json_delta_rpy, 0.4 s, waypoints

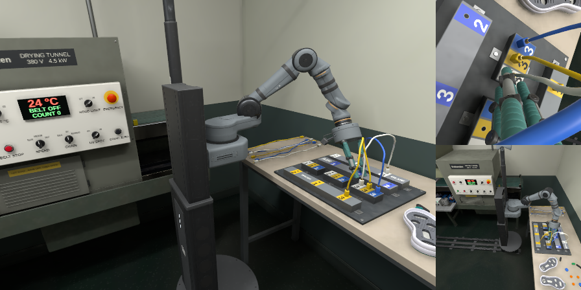R 494 -336 929, -10 -52 -85, -23 -82 53, 24. Base. Camera -355 -874 1385, 39 86 -34, 90 -43 -5

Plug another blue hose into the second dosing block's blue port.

{"arm": {"position": {"x": 10.2, "y": 44.2, "z": 73.6}, "rotation": {"roll": 3.0, "pitch": 6.1, "yaw": 4.4}, "grip": 0.23}, "base": {"forward": 0.1, "left": -0.1, "turn_left": 0.0}}
